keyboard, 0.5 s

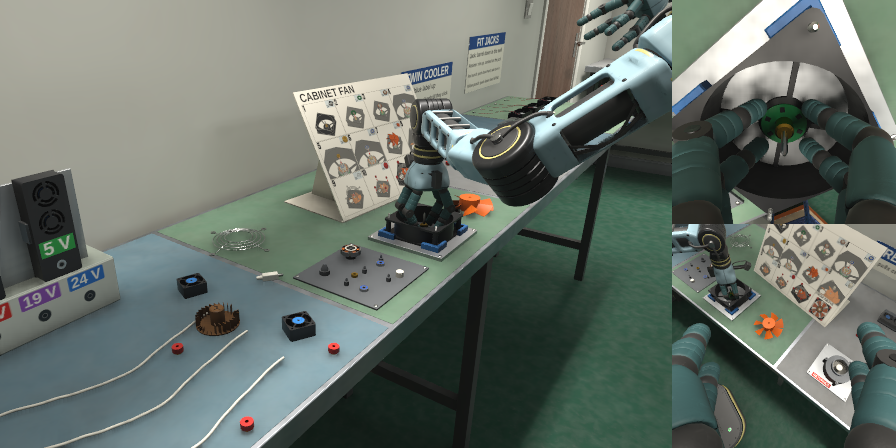R 558 75 1208, -80 60 3, -2 -9 100, 112, tips 19 -66 131, 19 66 131, -19 66 131, -19 -66 131. L 180 434 1019, 0 100 -1, 95 0 30, 27, tips 18 22 131, 19 -21 131, -19 -21 131, -19 21 131. Base. Camera 462, 0 39 92, 100 0 0

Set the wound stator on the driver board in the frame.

L> a54 r55 s38 e5 z12 thumb 0 3 0 index 0 -3 0 middle 0 -3 0 ring 0 3 0
